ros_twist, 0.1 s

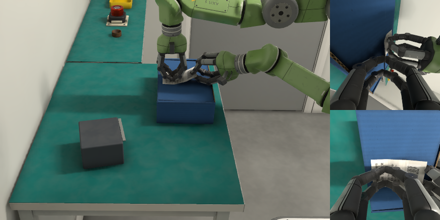R 595 -256 92, -4 0 -100, -100 0 4, 0, tips 18 -5 143, 18 4 144, -18 5 143, -18 -5 143. L 517 -259 110, 79 -46 -40, 43 -5 90, 0, tips 18 4 146, 18 -6 146, -18 -6 147, -18 3 143. Base. Camera 637 880 749, -1 -82 -57, -100 0 2

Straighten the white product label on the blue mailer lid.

right_twist: {linear: {x: -0.037, y: -0.005, z: 0.001}, angular: {x: 0.00, y: 0.00, z: 0.00}}
right_gripper: {position: 0.000}
right_thumb: {thumb_x: 0.000, thumb_y: 0.000, thumb_z: 0.000}
right_index: {index_x: 0.000, index_y: -0.011, index_z: -0.002}
right_middle: {middle_x: 0.000, middle_y: 0.000, middle_z: 0.000}
right_ring: {ring_x: 0.000, ring_y: 0.000, ring_z: 0.000}
left_twist: {linear: {x: 0.000, y: 0.000, z: 0.000}, angular: {x: 0.00, y: 0.00, z: 0.00}}
left_gripper: {position: 0.000}
left_thumb: {thumb_x: 0.000, thumb_y: 0.000, thumb_z: 0.000}
left_index: {index_x: 0.000, index_y: 0.000, index_z: 0.000}
left_middle: {middle_x: 0.000, middle_y: 0.000, middle_z: 0.000}
left_ring: {ring_x: 0.000, ring_y: 0.000, ring_z: 0.000}
cmd_vel: {linear: {x: 0.000, y: 0.000}, angular: {z: 0.00}}
